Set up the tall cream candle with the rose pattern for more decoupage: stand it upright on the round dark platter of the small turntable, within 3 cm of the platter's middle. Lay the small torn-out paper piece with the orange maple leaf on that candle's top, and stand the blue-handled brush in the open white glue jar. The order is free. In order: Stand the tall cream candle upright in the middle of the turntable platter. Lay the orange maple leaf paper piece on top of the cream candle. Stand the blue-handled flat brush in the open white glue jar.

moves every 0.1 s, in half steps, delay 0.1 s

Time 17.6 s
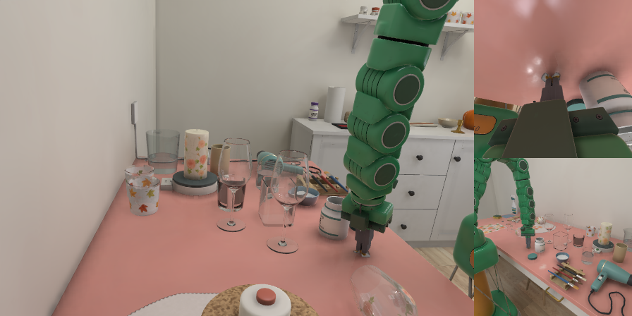C516 R580600421517597519426500567002e573469401

R483440483
R479432478
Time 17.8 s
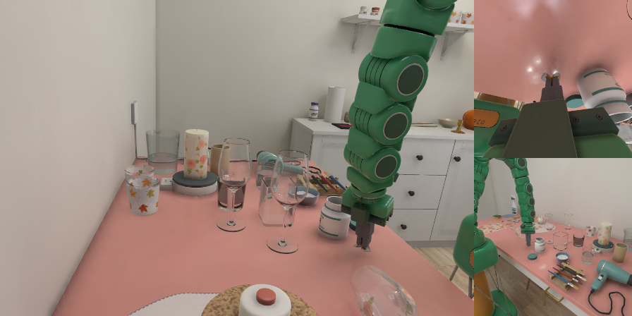C516 R579595420517597519425500567002e575465401

R478436477
R482452481
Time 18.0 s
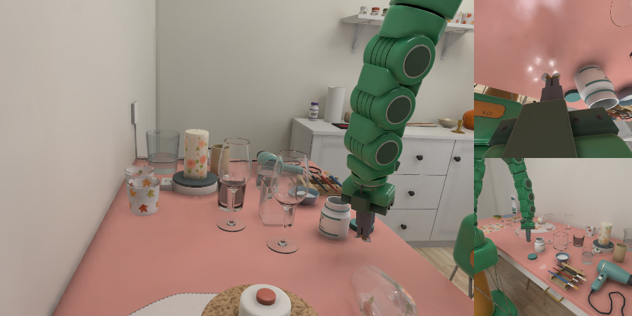C516 R577587418517597519425500567002e579458400

R485470489
R493486495
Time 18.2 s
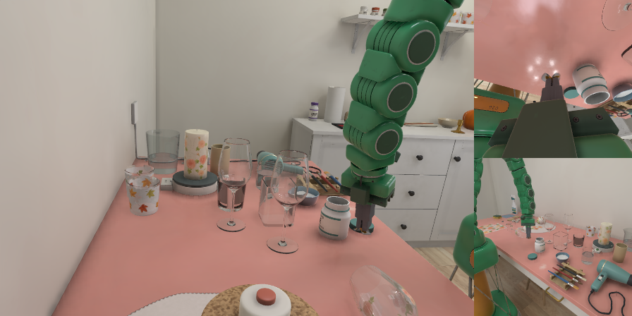C516 R575583416517597519425500567002e582454400

hold
hold
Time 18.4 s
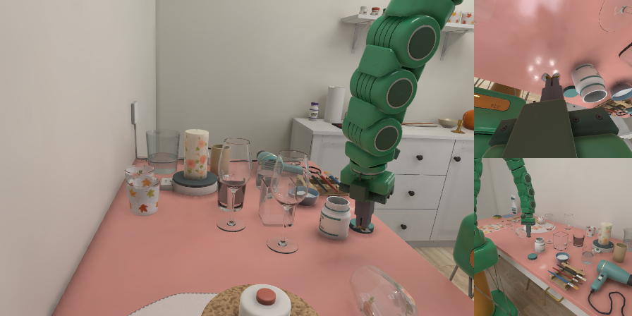C516 R574582416517597519425500567002e583453400

R503490503498502501500
R506476508497504503500
R506452516494506508500
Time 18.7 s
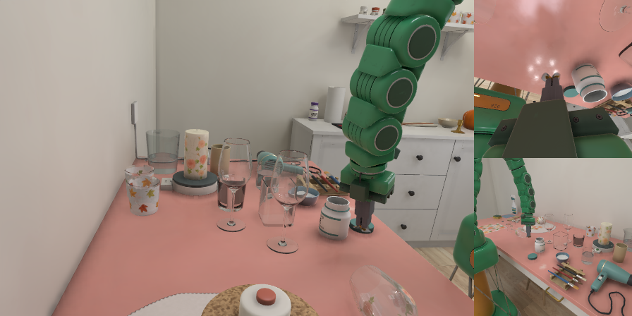C516 R575581416517597518426500567002e583452401

R502428524489510512500
R493410535486516514500
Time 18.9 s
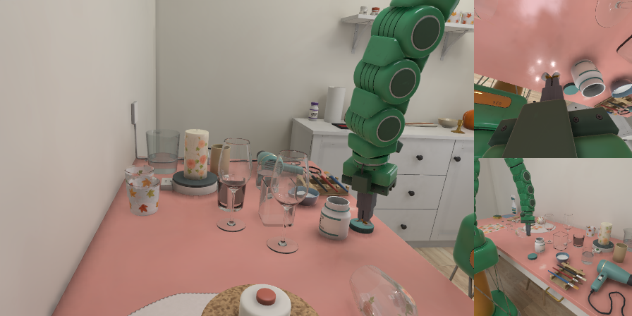C516 R575577417515598516427500569002e588448405

R484406543486520514500
R473410554486524514500
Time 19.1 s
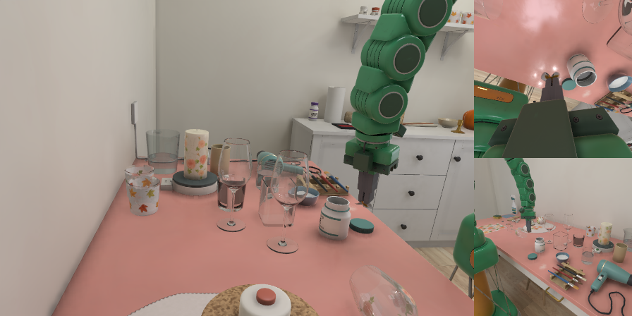C516 R575567421510599510431500572002e598440414

R461418562489528515500
R450428568492530515500
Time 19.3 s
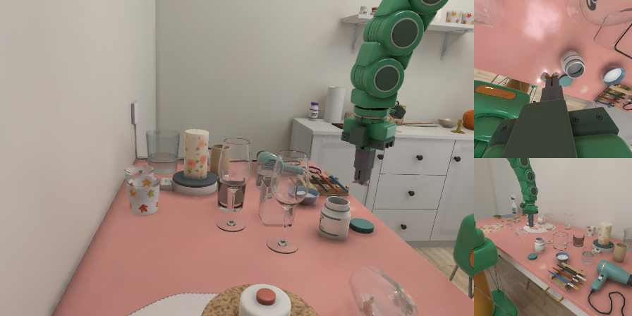C516 R572557426505600504437500578002e607434423

R440440574493532514500
R432454578495532512500
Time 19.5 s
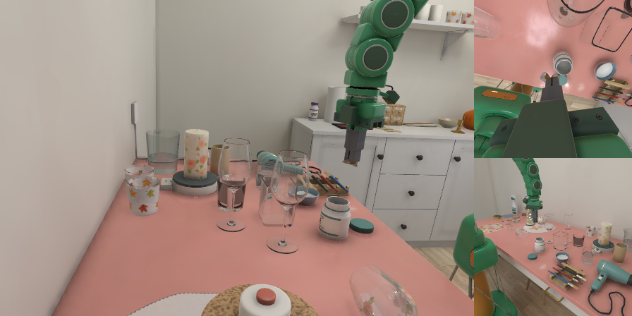C516 R567549433500600500446500584002e611431431

R424464580496534511500
R421474580496534511500
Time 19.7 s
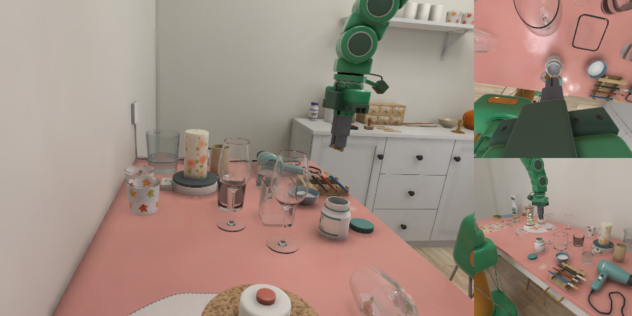C516 R560544442496600497457500590002e611430437

R421480580499534511500
R418482580501534510500
